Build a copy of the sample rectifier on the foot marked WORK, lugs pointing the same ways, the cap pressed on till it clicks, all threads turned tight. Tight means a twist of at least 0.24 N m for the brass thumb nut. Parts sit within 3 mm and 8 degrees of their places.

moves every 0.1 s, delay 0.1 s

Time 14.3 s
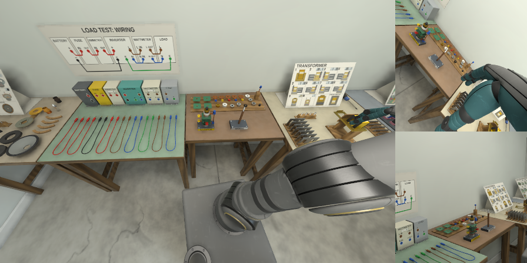C552 R618570299500600500483500598080t513490603i518589604m503590605e552549266 E490552

B487450491
B490460493
B492470495
B496483497
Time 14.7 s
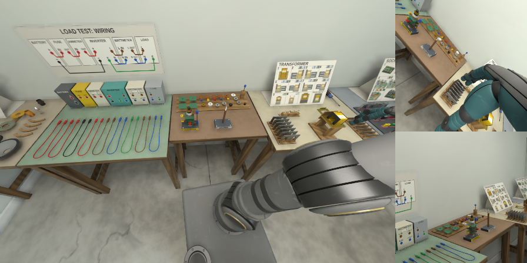C552 R611571294500600500484500599080t513490603i518589604m503590605e544550263 E490552

B501493498
B512499496
B527500492
B542498488
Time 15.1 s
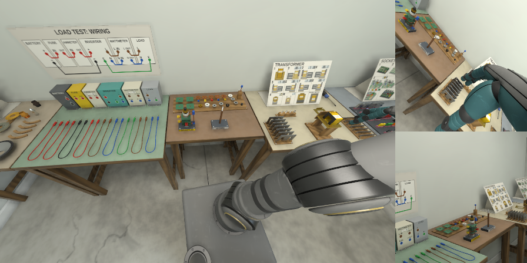C552 R610569304500600501484499599080t513490603i518589604m503590605e544547273 E490552

B553497485
B559496483
B559497482
B555497483
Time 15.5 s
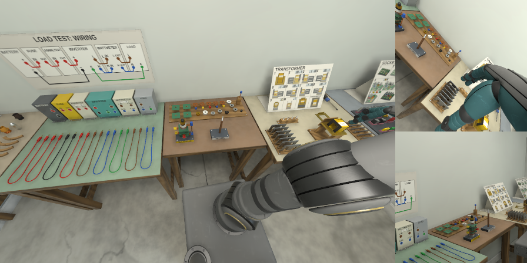C552 R610568309500600500484500599080t513490603i518589604m503590605e544547276 E490552

B546497486
B533498490
B516499495
hold
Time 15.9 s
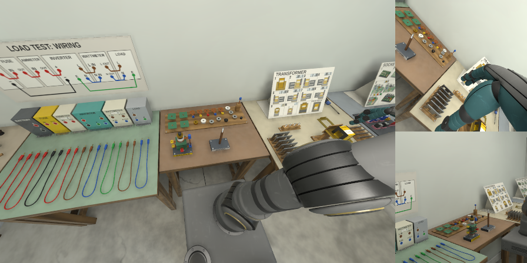C551 R610567305500600500483500598080t513490603i518589604m503590605e544545271 E490552

hold
hold
hold
hold
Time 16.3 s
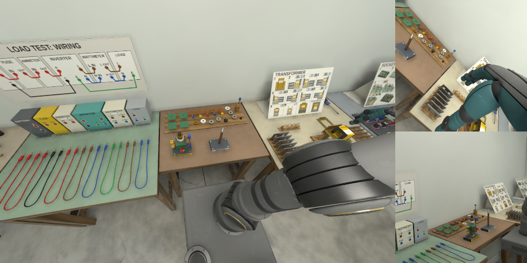C551 R610567305500600500482500598080t513490603i518589604m503590605e544545271 E490552

hold
hold
R500503501e500503500
R500510501e500510500
R500520501e499518500
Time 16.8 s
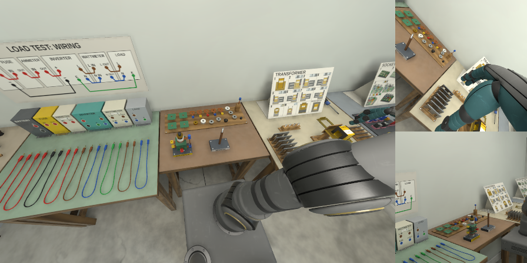C551 R610568304500600500482500598080t513490603i518589604m503590605e544546271 E490552

R500528501e498524501
R500531501e498526501
R500529501e499527501
R500524502e501527500
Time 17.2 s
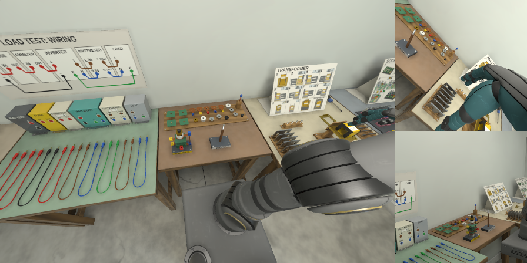C552 R616570296500600500483500599080t513490603i518589604m503590605e550547264 E490552

R500516502e502523499
hold
hold
hold
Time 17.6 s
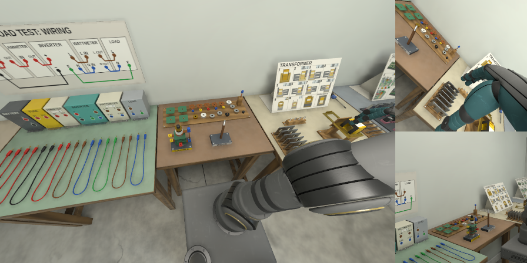C551 R613562304500600500482500598080t513490603i518589604m503590605e548540271 E490552

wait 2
Ri499500500m500492500
Ri497500500m500471494
Ri496500500m501453476
Ri496500500m502457463
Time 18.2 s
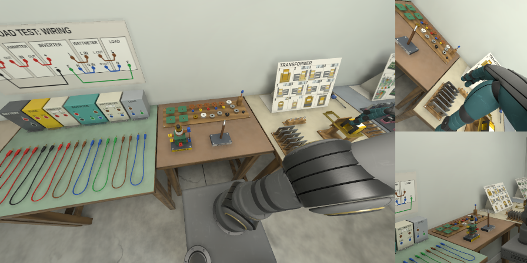C551 R613562304500600500482500598078t513490603i516589604m503572603e547540271 E490552

Rm502475466
hold
Rm500498493
Rm500499495
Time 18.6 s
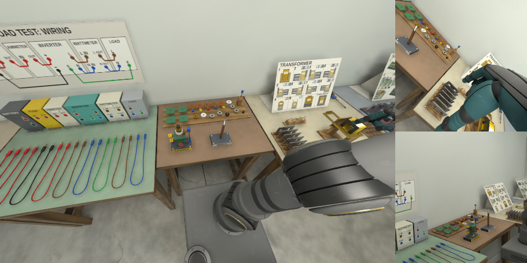C551 R613562304500600500482500598060t513490603i513588604m505537566e547540271 E490552

R497501503t500503501i500496501
R489507512500499501500t500509501i500490501
R479515522500497502500t500511501i500488501
R469523534499494503500t500512500i500491499
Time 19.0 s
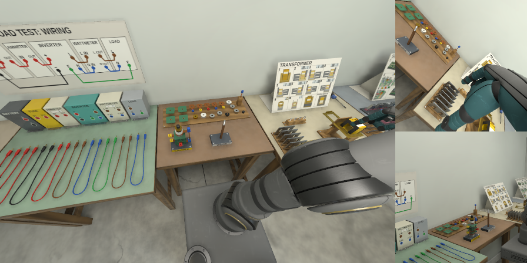C551 R611563306499600500482500598051t513495605i513580606m505536563e545540273 E490552

R462528542499492504500t500511500i500492499
R457531546498490505500t500502500i500499500
R456533548498489505500t500508500i500493500m500500499e474502520
R455533548498488506500t500504500i500497500m501500500
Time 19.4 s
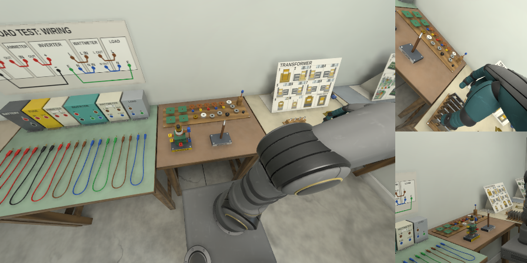C551 R599572319495600499473500596037t513504605i513572605m505536562e535539279 E490552

R455534548498487506500t500503500m501500500
R455533548498486507500t500499500m500500501
R455533548498486507500t500501500
R456533548497486507500
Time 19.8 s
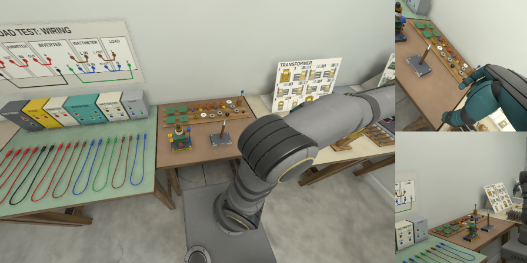C551 R584583334489599495459500591032t513508605i513569605m506536562e532540282 E490552

R456533548497486506500
R456533548496486506500
R456532548497487506500e562506486
R455532549497487506500
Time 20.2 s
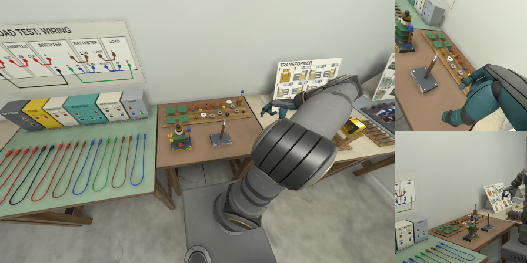C551 R569594350483598487444501583030t513509605i513569605m505536563e545540278 E490552

R455531549498488505500
R455532550497488504500
R455534550497489504500
R455535550497490504500
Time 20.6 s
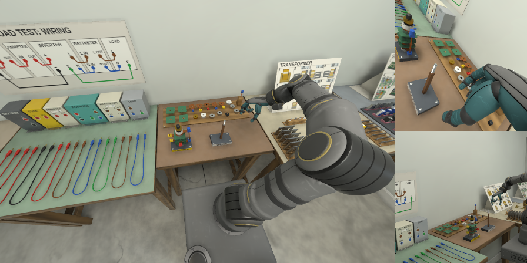C551 R554604365479596481433500574030t513509605i513569605m505536563e564547284 E490552

R455535550497490504500
R455535549497491503500
R456535549497492503500
R456535549497493502500
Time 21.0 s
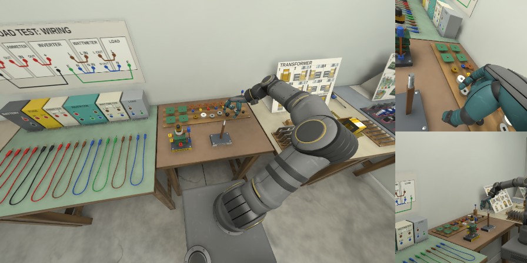C551 R539615381477594475425500566030t513509605i513569605m505536563e570558303 E490552

R456535548498494502500
R456534548498494501500
R458532545498495501500
R465528538499496501500
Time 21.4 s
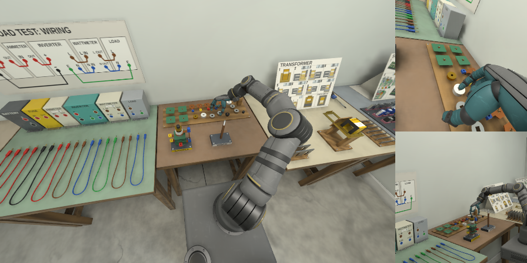C551 R524626396477593470420500560030t513509605i513569605m505536563e564573322 E490552

R474522528499498501500
R486513516500499500500
R494506508
hold
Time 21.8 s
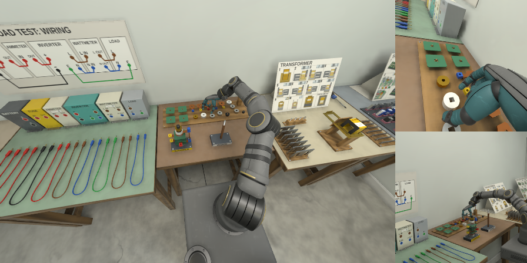C551 R515633404477592468418500557030t513509605i513569605m505536563e557582330 E490552

hold
hold
R496505501
R492511502
R488519503
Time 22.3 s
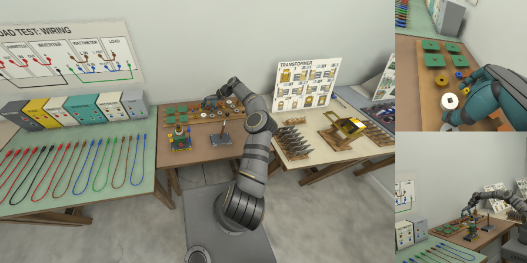C551 R514634405478592468418500557030t513509605i513569605m505536563e556582330 E490552

R488524504
R492526503
R495523502
R499515501
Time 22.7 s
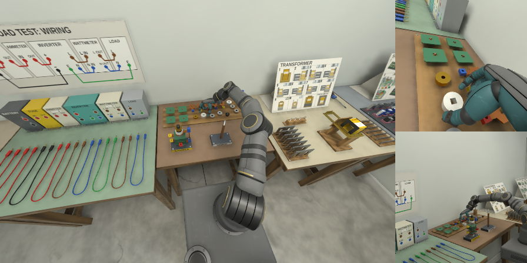C551 R511642406478592468418500557030t513509605i513569605m505536563e555586332 E490552

R500507500
hold
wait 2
Rt500505500i500494500
Rt500511500i500489500
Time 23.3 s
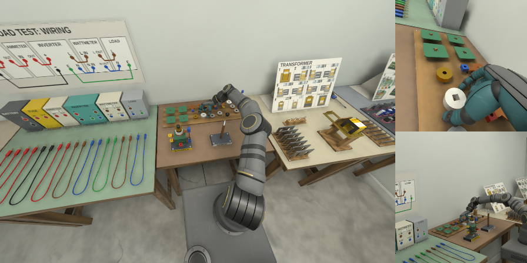C551 R511644406478592468418500557030t513510605i513569605m505536563e555587332 E490552

Rt500512500i500489500
Rt500503500i500498500m500500499
Rt500506499i501495499m500500498
Rt500505499m500500497
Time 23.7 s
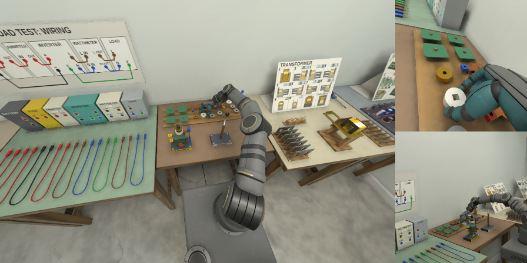C551 R511644406478592468418500557020t513516605i513561605m505536561e555587332 E490552

Rt499506499i500493499
Rt500505499i500494499m500500497
Ri500495499m500500497
hold
Rm500500498
hold
R501494499
R502484497
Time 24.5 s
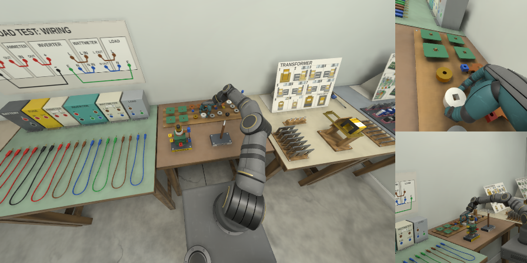C551 R511644406478592468418500557020t513516604i513561605m505537557e555587332 E490552

R505469489
R510456479
R516449468500499500500
R521448460t499506499i500494499
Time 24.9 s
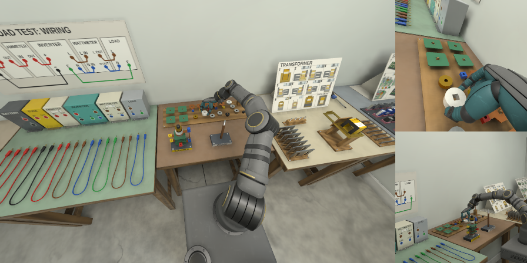C551 R514632401478592468418500557020t513516604i513561605m505537557e559577326 E490552

R524450454t500507499i501493499m500501499e524455456
R526452450499499500500t500508499i501492499m500501498
R527454448499498500500t500509499i501491499
R527455447t500510498i501490498m500500498
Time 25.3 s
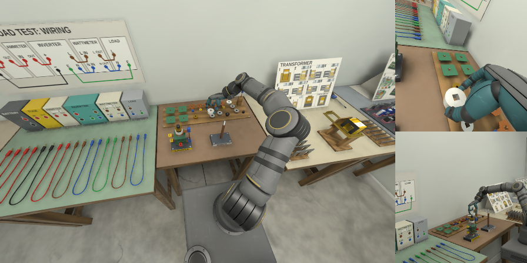C551 R522616385478592468417500556020t513517605i513561605m505538555e566562311 E490552

R527458446t501511498i501489498m500500498
R527461446
R525472451
R520486460499498501500
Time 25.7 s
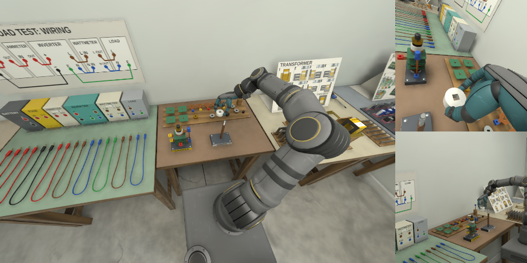C551 R531603368479592468417500556019t513517604i513560605m505537553e565550293 E490552

R514498473
hold
Rt500509498i501491498
Rt500506499i501494499
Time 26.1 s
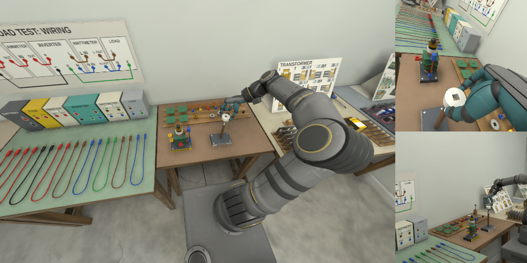C551 R534603361478592467416499554019t513517604i513560605m505537553e564547288 E490552

R500500500t500504499i501496499m500500501
Rm500500502
R500500500
R500502499500501500500m500500502
R499506499500502499500
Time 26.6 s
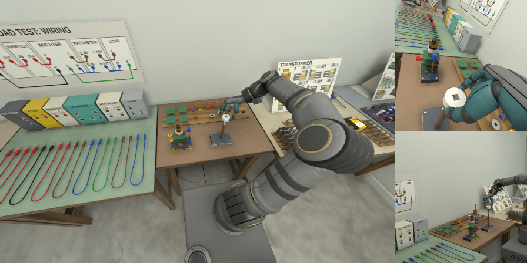C551 R534603361478592467416500554020t513516604i513561605m505537555e564547288 E490552

R499511499
R499515500
R500517500
R500519500
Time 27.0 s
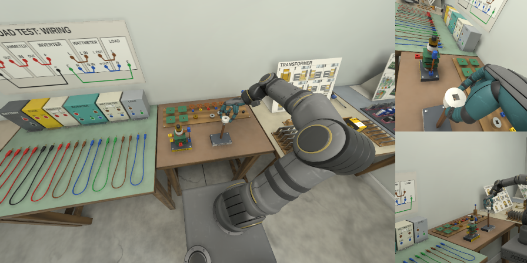C551 R534606361478592467417500556020t513516604i513561605m505537556e564547288 E490552

R500519500
R500520500
R500521501
R500523501
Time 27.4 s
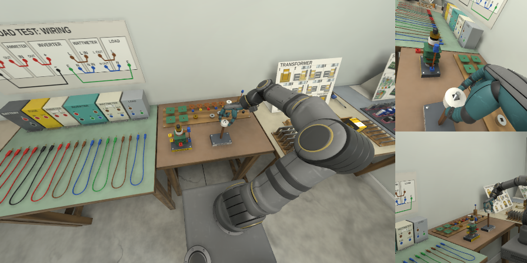C551 R534613360478592467417500556020t513516604i513561605m505537556e566549289 E490552

R500528501
R500533500
R500538500
R500541500
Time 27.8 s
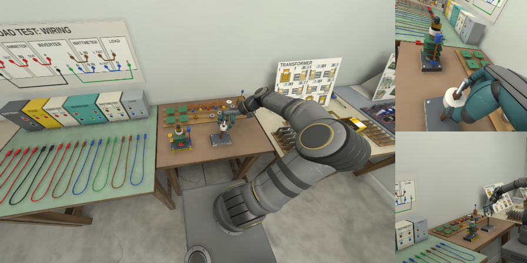C551 R534622361478592467417500556020t513516604i513561605m505537556e569552292 E490552

R500542500t501506500i500494499
R500541500t501507499i500493499m500500499
R500534500t502508499i501491499
R500526500t501509498i501490498m500500498
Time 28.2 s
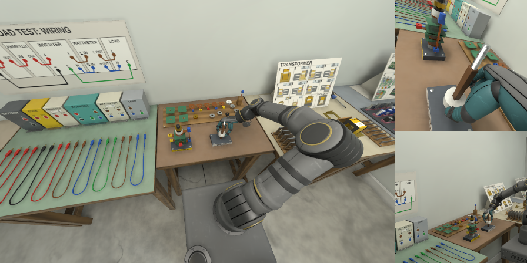C551 R534636360478592467417500556020t513517604i513561605m505537555e574557296 E490552

R500515501t501510498i501489498m500500498
Rt501507499i501493498
R500502500t501504500i501495499
Rm500500501
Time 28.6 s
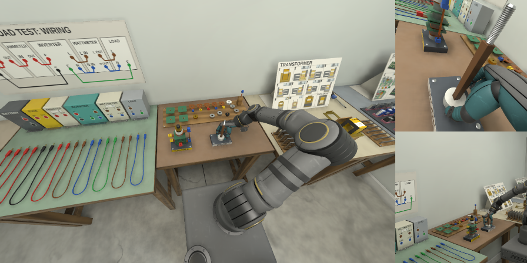C551 R534641361478592468417500556019t514517604i513560605m505537553e575559297 E490552

Rt500506499i501494499
Rt500508499i501492499
R500500500m500500499
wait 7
Rt500506499i501494499
Rt500502500i500498500
Rt500499500i500501500
Rt500498500i500502500
Rt500498500i500502500
Rt500497500i500503500
Rt500493500i500507500m500500502
Rt499486500i500514500m500500505
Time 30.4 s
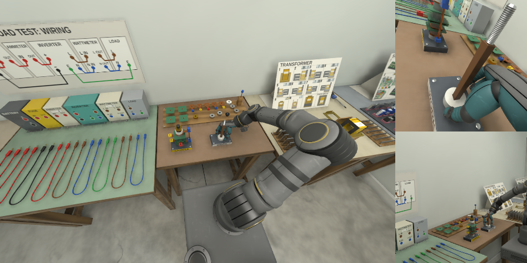C551 R534641361479592468417500556023t514514605i513563605m505537553e575558297 E490552

Rt499480499i500521499
Rt499478498i500526496m500500505
Rt499480496i500517497m500500504
Rt500493499i500505500m500499504
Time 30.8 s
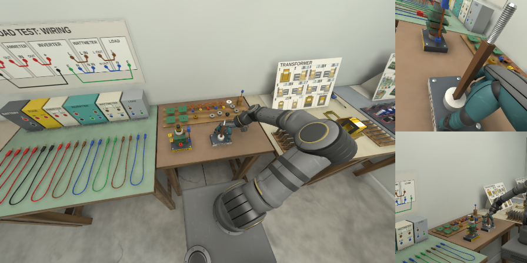C551 R534641361479592468417500556057t513493604i513588604m505537559e575558297 E490552

Rt500501501i500497502
Ri500495502
hold
hold
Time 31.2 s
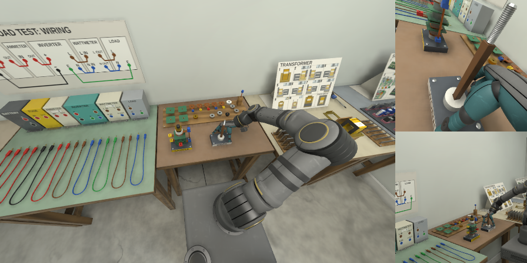C551 R534641361479592468417500556058t513491604i513587605m505536562e575558297 E490552

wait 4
R501499503500501500500
R507497514500504500500
R512494528500509501500
R512491543500515500500
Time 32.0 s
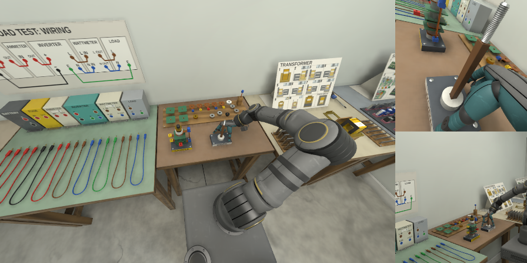C551 R536640364477592468419500559057t513491604i513587605m505536562e575559298 E490552

R508490552500521500500
R501490557500524500500
R498492558500525500500
R495493558501526500500
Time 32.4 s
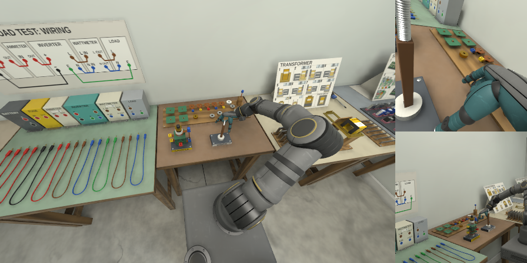C551 R537637382470592474436501577057t513491604i513587605m505536562e573562305 E490552

R495494559501526500500
R495495563501526500500
R496497566501525500500
R497500568500524500500
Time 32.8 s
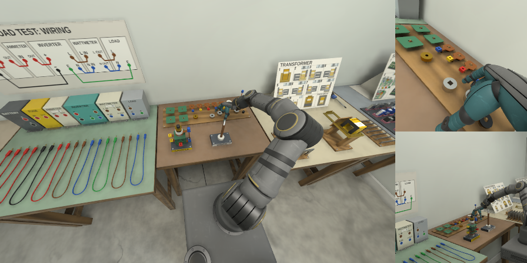C551 R535636402464592484460500592057t513491604i513587605m505536562e567565314 E490552

R497501567501522499500
R497503558501517499500
R497503546501512499500
R498503528
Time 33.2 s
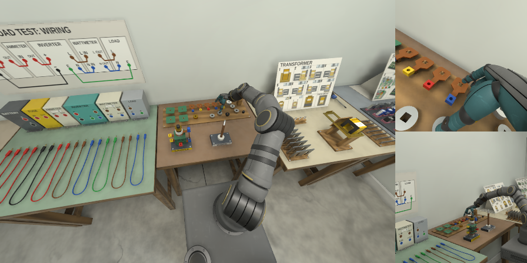C551 R534636422462592492480501598057t513491604i513587605m505536562e559574325 E490552

hold
hold
hold
hold
R494505503
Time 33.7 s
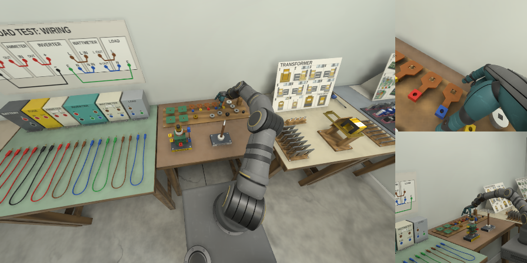C551 R534637425462592493483500598057t513491604i513587605m505536562e557577327 E490552

R490511505500501500500
R490518506
R494521504
R497517501
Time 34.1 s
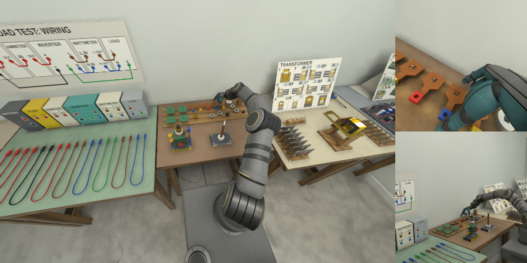C551 R531641427462592493483500599057t513491604i513587605m505536562e556579329 E490552

hold
R500503500
hold
hold
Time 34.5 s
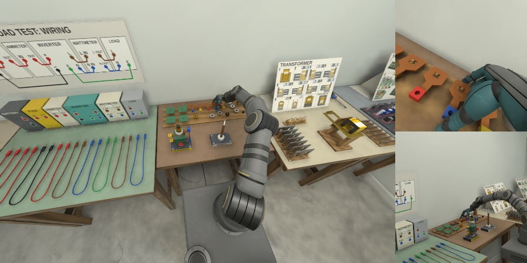C551 R531644427462592493484500599057t513491604i513587605m505536562e556580329 E490552

hold
Rt500508501i500495501
hold
Ri500494500
Rt500504500i500496500
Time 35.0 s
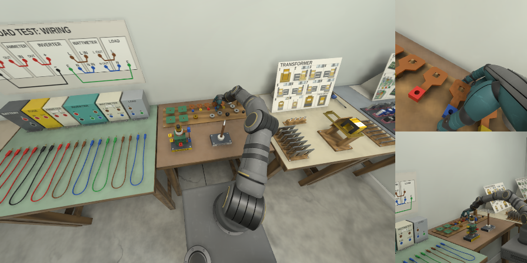C551 R531644427462592493484500599048t513498605i513582606m505536562e556580329 E490552

Rt500501500i500499500
Rt500507501i500495502m500500499
Rt500512501i500489502m500500497
Rt500514501i500486502
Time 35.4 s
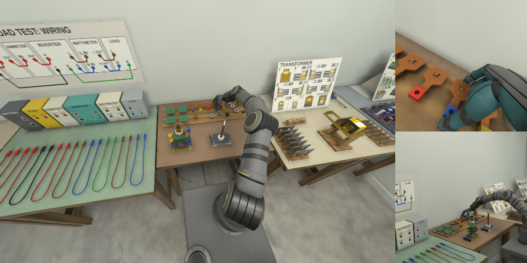C551 R531644427462592493484500599046t513500605i513581606m505536561e556580329 E490552

Ri500486501m500500497
Rm500500497
Rt501513501
Rm500500497
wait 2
Rm500500498
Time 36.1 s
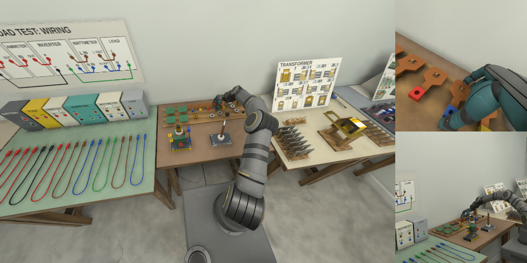C551 R531644427462592493484500599045t513500605i513579606m505536554e556580329 E490552

hold
R500499500
R500497500m500501499
R500496500
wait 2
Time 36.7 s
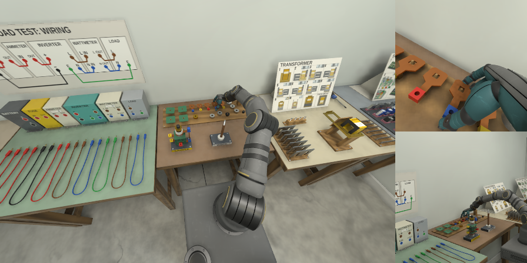C551 R531643427462592493484500599045t513500605i513579606m505537553e556580329 E490552

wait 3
R500495500
R500490499500499500500
R500482496500496500500
R501475492500491500500
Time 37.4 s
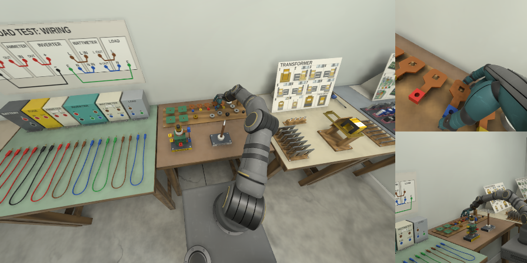C551 R531642427462592493483500599045t513500605i513579606m505537553e556579329 E490552

R501473485500485500500
R500473480500480500500
R501476475500477500500
R501478472500475501500
